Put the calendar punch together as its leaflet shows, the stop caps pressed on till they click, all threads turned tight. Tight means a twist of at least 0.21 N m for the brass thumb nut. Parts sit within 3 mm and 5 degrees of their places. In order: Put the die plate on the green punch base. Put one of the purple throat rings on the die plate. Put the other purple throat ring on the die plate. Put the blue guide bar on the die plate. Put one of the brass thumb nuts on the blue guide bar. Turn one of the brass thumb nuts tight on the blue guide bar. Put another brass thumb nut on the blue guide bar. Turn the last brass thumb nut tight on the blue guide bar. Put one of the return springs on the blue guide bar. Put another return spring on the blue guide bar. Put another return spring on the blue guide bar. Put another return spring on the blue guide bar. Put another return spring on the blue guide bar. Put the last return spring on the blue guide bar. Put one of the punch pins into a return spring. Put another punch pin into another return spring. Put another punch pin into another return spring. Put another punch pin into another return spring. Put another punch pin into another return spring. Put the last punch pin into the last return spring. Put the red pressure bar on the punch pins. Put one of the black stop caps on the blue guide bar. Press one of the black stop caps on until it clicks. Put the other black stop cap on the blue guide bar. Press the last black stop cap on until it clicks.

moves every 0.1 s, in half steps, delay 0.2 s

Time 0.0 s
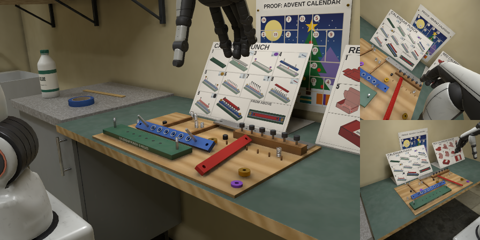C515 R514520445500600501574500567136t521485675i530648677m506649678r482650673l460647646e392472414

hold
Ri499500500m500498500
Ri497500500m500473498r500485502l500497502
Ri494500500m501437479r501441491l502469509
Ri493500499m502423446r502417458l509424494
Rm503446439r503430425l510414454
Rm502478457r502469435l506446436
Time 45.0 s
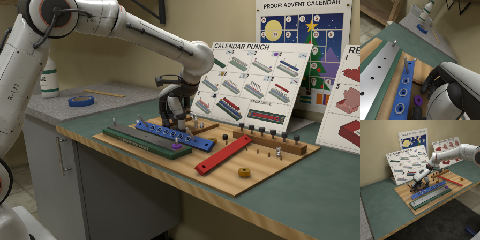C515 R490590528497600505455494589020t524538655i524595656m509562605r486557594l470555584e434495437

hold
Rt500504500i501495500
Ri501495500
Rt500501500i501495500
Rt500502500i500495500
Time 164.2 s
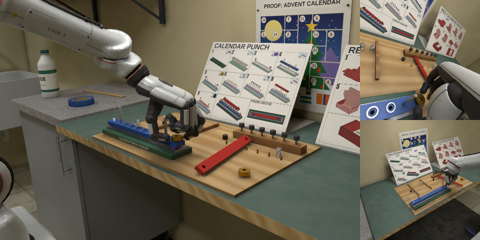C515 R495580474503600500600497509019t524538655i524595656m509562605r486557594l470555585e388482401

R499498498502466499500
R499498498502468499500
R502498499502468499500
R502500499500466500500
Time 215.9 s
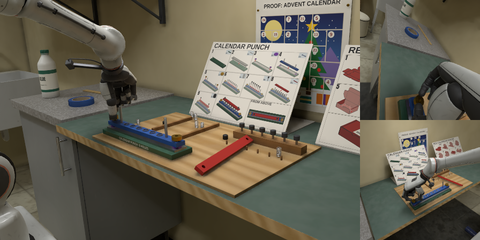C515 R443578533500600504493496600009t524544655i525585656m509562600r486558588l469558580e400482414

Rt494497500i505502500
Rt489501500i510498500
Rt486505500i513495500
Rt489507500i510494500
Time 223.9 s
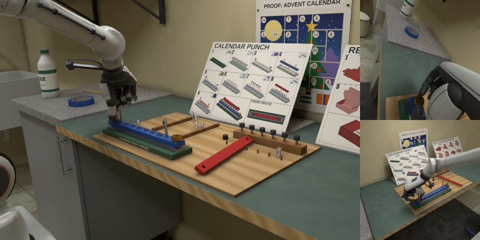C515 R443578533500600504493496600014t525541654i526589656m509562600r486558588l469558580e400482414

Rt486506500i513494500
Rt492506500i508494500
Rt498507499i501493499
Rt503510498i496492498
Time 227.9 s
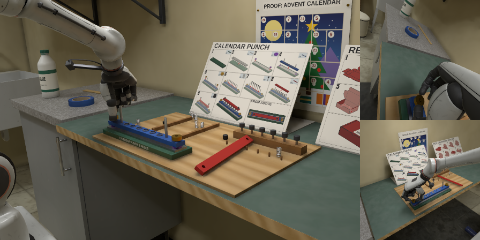C515 R443578533500600504493496600015t522540654i527590656m509562600r486558588l469558580e400482414

Rt493507500i507494500
Rt500508499i500493499
Rt503510498i495492498
Rt504510498i494492498
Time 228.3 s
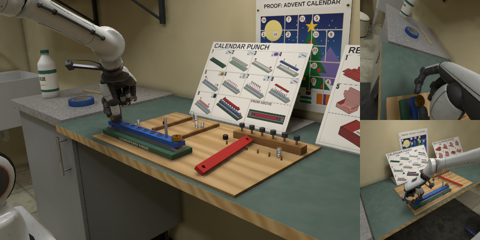C515 R442578533500600504494496600005t511546655i540582656m509562600r486558588l469558580e400482414

Rt505506498i496495498
hold
Rt507505497i496496497
Rt507505497i494496497
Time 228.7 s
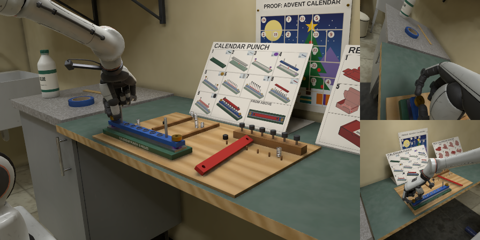C515 R442578533500600504494496600003t512548655i537581657m509562600r486558588l469558580e400482414

Rt509505497i493496497
Rt509505497i494495497
Rt509506497i495495497
Ri496494497
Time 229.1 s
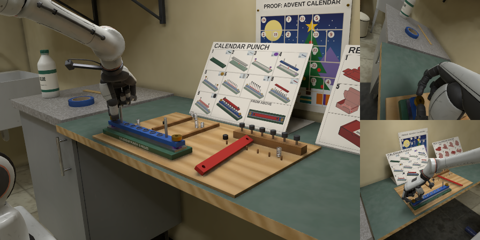C515 R442578533500600504493496600006t518545655i531584657m509562600r486558588l469558580e400482414

Rt505507497
Rt501498499i498502499
Rt500495499i499504499
Rt498496500i501504500
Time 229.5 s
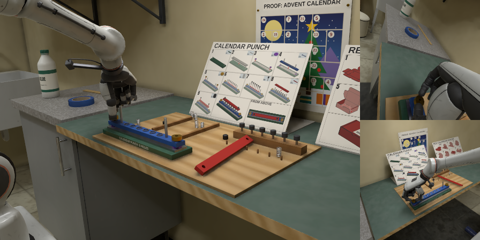C515 R442578533500600504493496600009t524544655i525586657m509562600r486558588l469558580e400482414

Rt493498500i506502500
Rt488502500i511498500
Rt486505500i513495500
Rt490506500i509494500
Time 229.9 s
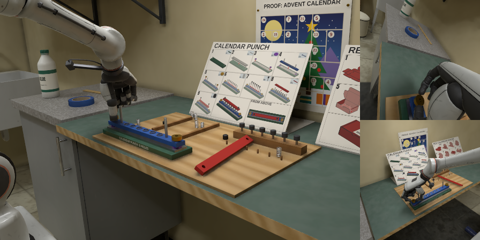C515 R443578533500600504493496600015t520540654i529590656m509562600r486558588l469558580e400482414

Rt498507500i503493499
Rt502510499i497492498
Rt504511497i495491497
Rt505507498i496494498
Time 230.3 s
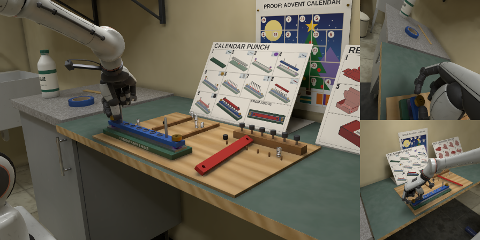C515 R442578533500600504494496600003t511547655i539581656m509562600r486558588l469558580e400482414

Rt505506498i496495498
Rt506505497i495496497
Rt507505497i494496497
Rt508505497i494496497
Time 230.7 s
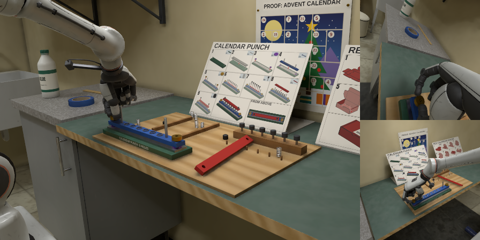C515 R442578533500600504494496600003t513548655i537581657m509562600r486558588l469558580e400482414

Rt509505497i494495497
Rt508506497i494495497
Rt508506497i495494496
hold
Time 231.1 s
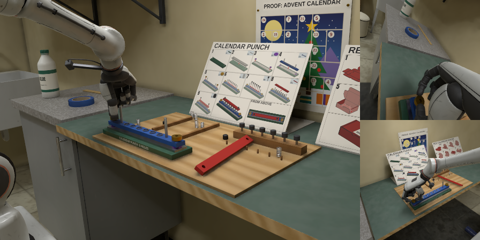C515 R442578533500600504493496600008t521545655i529585657m509562600r486558588l469558580e400482414

Rt502499499i498500499
Rt500496500i500503499
Rt499495500i500504500
Rt495497500i504503500
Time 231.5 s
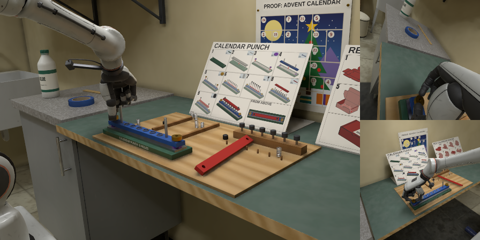C515 R443578533500600504493496600011t525543654i525587657m509562600r486558588l469558580e400482414

Rt489500500i509499500
Rt486504500i513496500
Rt488506500i512494500
Rt494507499i505494499
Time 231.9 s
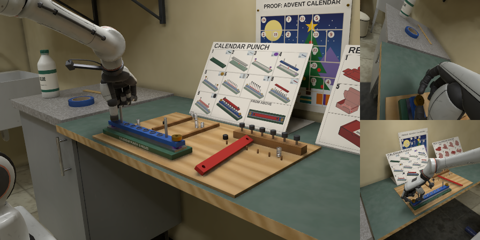C515 R443578533500600504493496600013t514541654i535588657m509562600r486558588l469558580e400482414

Rt500509499i498492498
Rt504511498i495491497
Rt505508499i495493498
Rt505506498
